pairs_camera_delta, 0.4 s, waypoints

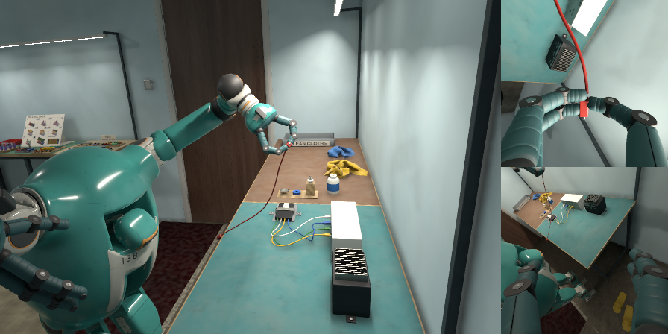R -277 135 494, 59 37 72, 48 56 -68, 126, tips 0 -75 146, 12 74 147, -12 74 147. L 106 -51 891, 69 72 -8, 72 -68 15, 3, tips 0 12 129, 12 -5 129, -12 -11 130. Base. Camera 631, -7 -95 -31

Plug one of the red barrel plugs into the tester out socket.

R: position x=+0 y=+0 z=+0 | L: position x=-23 y=-53 z=-111 rotation rx=-22.1 ry=+8.1 rz=-12.1 grip=-2 thumb thumb_x=+0 thumb_y=-17 thumb_z=-12 index index_x=+0 index_y=+11 index_z=-8 middle middle_x=+0 middle_y=+17 middle_z=-9
